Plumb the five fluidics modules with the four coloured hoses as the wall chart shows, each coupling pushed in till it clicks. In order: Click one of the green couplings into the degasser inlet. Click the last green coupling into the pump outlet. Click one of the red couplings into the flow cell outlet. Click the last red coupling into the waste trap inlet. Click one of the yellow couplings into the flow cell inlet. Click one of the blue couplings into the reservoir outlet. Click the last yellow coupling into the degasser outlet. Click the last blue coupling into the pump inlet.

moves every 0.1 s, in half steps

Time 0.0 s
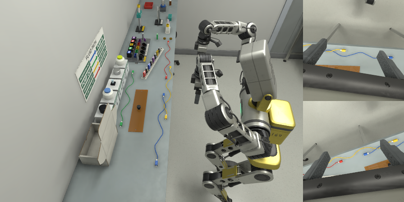C547 R567690510500600500474500404110e634654531 L554696446500600500474500404110e557655375

hold
R500496500 L500496500
R500482500e500482500 L500482500e500482500
R500466500e500464500 L500466500e500464500
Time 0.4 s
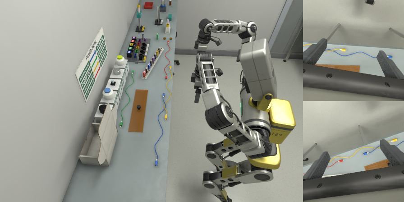C547 R567687510500600500474500404110e634652531 L554693446500600500474500404110e557654375

R500452500e500454500 L500452500e500454500
R500446500e498454496 L500446500e502454502
R500452500e500456498 L500452500e502456502
R500458500e500458500 L502456500e500458500
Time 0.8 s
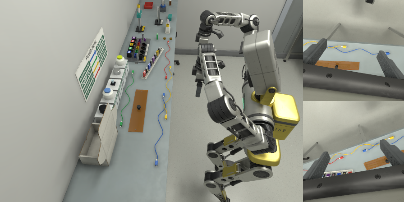C547 R567676510500600500474500403110e634642531 L554683446500600500474500404110e558644375

R500460500e500458500 L500460500e500458500
R500460500e500458500 L500460500e500458500
R500468500e500462502 L500468500e498460498
R500482500e502474504 L500482500e496472498
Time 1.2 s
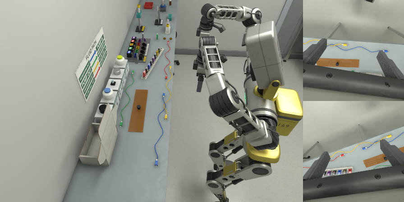C547 R567669510500600500474500404110e634634531 L554675446500600500474500404110e558635375

hold
hold
hold
hold
hold
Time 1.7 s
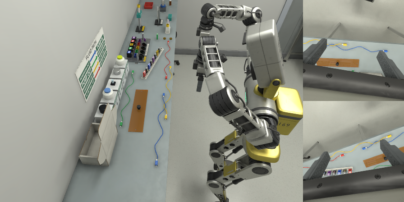C547 R567669510500600500474500404110e634632531 L554675446500600500474500404110e557634375

B500500495
B500500484
B500500470
R502500502 L502500502 B500500456
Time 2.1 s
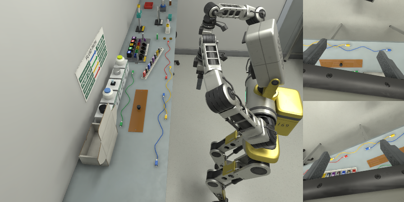C547 R573669514500600500468500405110e639632531 L556675451500600500468500405110e555634379

B500500445
B500500436
R502500500 B500500430
L500500502 B500500426
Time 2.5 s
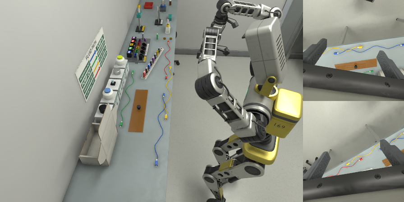C547 R592669525500600500450500413110e659632529 L563675466500600500450500413110e548634395

B500500426
B500500428
B500500434
B500500443
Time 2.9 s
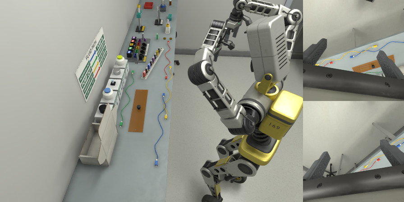C547 R614669532500600500433500426110e681632522 L574675481500600500433500426110e544634414

B500500454
B500500467
L498498498 B500500481
R498500500 B502500493
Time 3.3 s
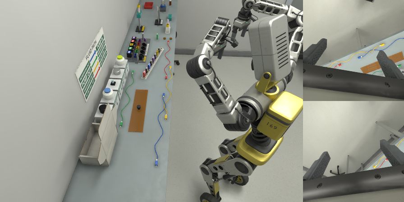C547 R624669533500600500427500432110e691632517 L579675486500600500427500432110e544634424

R496500500 L498500498 B510500500
B523500501
B536500500
B547500500
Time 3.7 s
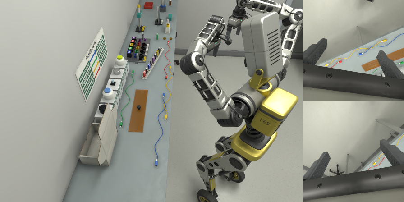C547 R616669541500600500427500432110e685632523 L571675494500600500427500432110e538634430

B555500500
B561500500
B563500499
B562500500
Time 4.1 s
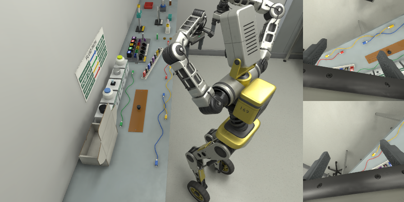C547 R598669561500600500427500432110e668632542 L553675514500600500427500432110e521634449

B558500500
R502498498 B551500500
B541500500
B529500500
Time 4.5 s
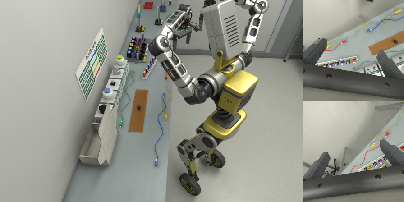C547 R583669576500600500427500432110e652632558 L538675529500600500427500432110e505634466

B516500500
B505500502
B500500511
B499500525
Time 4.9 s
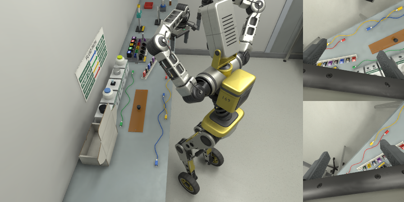C547 R580668577500600500428500430110e649632562 L536675529500600500428500430110e502634468

R496500500 B500500539
B500500551
L498500498 B500500561
B500500569
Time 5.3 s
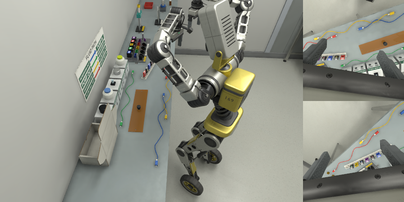C547 R562669573500600500440500420110e634632568 L527675518500600500441500420110e503634454

B501500573
R498500500 B501500575
B500500574
B500500570
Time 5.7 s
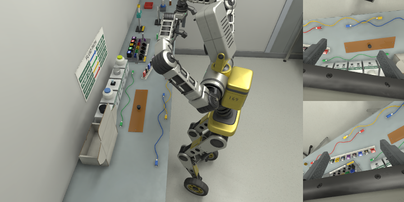C547 R539669563500600500460500408110e611632574 L517675502500600500460500408110e509634434

B500500563
B500500554
B500500543
R502500500 B500500530
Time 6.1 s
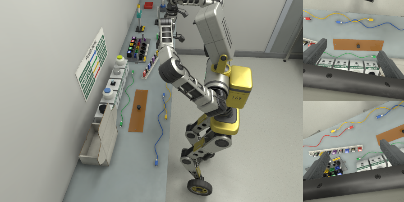C547 R525669554500600500474500403110e593632575 L513675490500600500474500403110e515634420

B500500516
R502500502 L500500502
hold
R502500502
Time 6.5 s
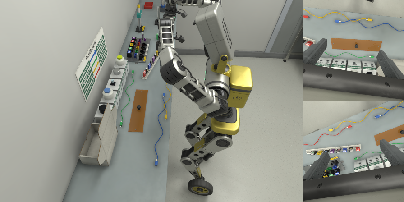C547 R524669553500600500476500403110e590632575 L512675489500600500476500403110e517634418

L500500500
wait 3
L502502502502498498500
L506504508504494496500
L508506514508488494500
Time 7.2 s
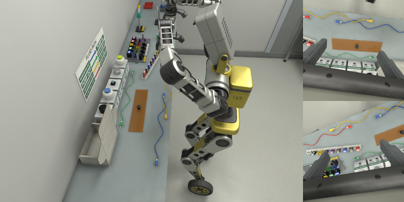C547 R524669553500600500476500403110e590632576 L513675489501600502478502402110e517634418

L512508520512484490500
L516510524514478486500e496504492
L520512528516472482500e496504492
L524510534518468478500e494506490
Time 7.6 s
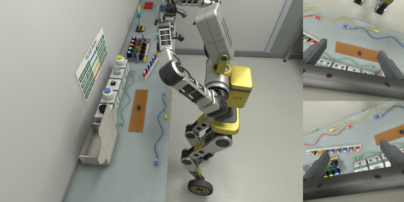C547 R524669553500600500476500403110e590632576 L516677494508599511491511401110e516635416

L526508540520462472500e492508490
L528504544520456468500e492510490
L530502548520450462500e490512488
L530496550520446454500e490512486
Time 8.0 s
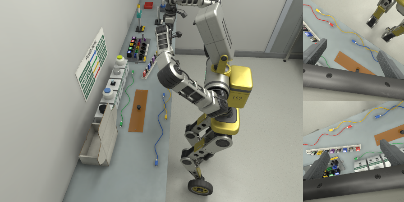C547 R524669553500600500476500403110e590632576 L522679504525591533530525408110e514637414

L526490552518442448500
L522484554516438442500
L514478554514434436500
L504472552512430428500
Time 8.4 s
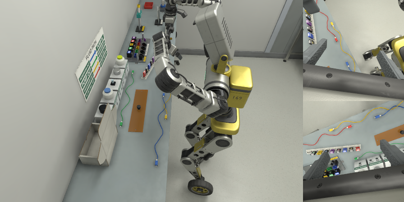C547 R524669553500600500476500403110e590632576 L527675516538572558576511436110e511640412

L494468550510428420500
L480466546508426414500
L464466542506426408500
L448470536506426402500
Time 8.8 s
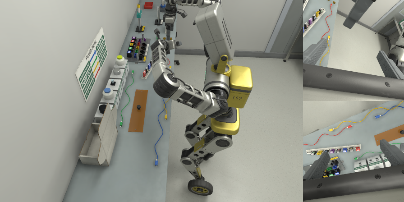C547 R524669553500600500476500403110e590632576 L524669524537546581591466478110e509643408

L434480526506428398500
L420488516508428396500
L408500504508428394500
L398514490510428392500
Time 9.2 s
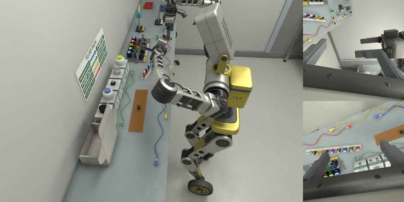C547 R524669553500600500476500403110e590632576 L506666529508518598533407515110e507648404

L394530476512428392500e490524480
L394546464514426396500e494516482
L398556450518426400500e496516484
L404572436518426404500e496518482
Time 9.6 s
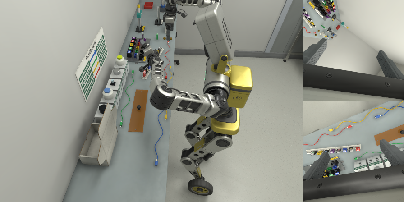C547 R524669553500600500476500403110e590632576 L484675521467517593452412498110e505653399

L414580424520424412500e496518484
L428588414520424418500e496518484
L442590406520424426500e496516484
L454590400518424436500e498514486
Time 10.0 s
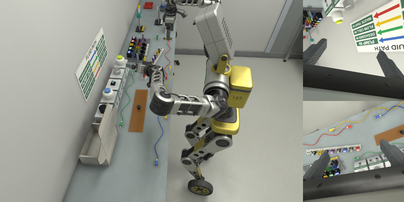C547 R524669553500600500476500403110e590632576 L469691505438532572424452456110e505657395

L468588398516426444500e498514488
L482580398514428452500e498514488
L494574398512432460500e498512488
L502568402510436466500e498514490
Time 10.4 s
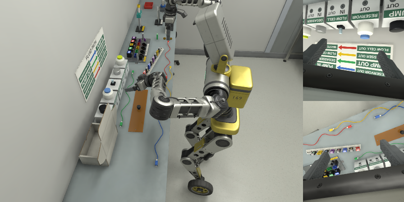C547 R524668553500600500476500403110e590632576 L464709483424553539448488416110e504660392

L508556410508440474500e498512492
L512548418504446480500e498510494
L516540426502452484500e498510494
L516532434502460486500e502504492
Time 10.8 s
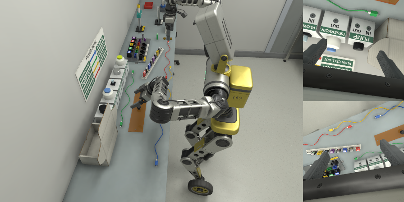C547 R524669553500600500476500403110e590632576 L466721464425565510487499401110e504663390

L516524446500466490500
L514516456500474494500
L512512468500480496500
L508508480500486498500
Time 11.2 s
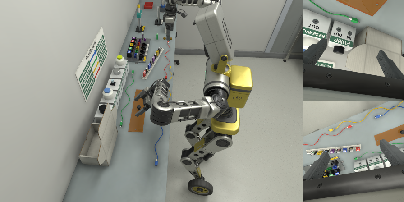C547 R524669553500600500476500403110e590632576 L470726452429570492512501401110e504664389

L504504490
hold
hold
hold
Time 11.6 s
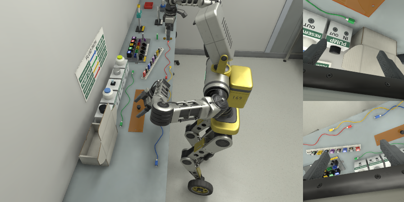C547 R524669553500600500476500403110e590632576 L471727451430570490514500401110e504664389

L490510498498500502460
L478522494498500506460
L462538490498500512460
L448550484498500518460
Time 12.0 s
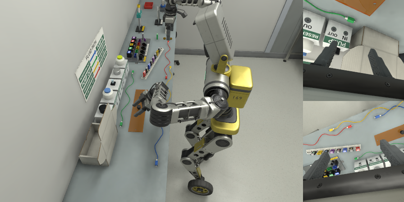C547 R524669553500600500476500403110e590632576 L466731450427567489515500401065e503667389

L442558482498500520460e488536510
L442558482498500520465e488546508
L442552484498500518500e490556502
L442546486498500516500e494554498
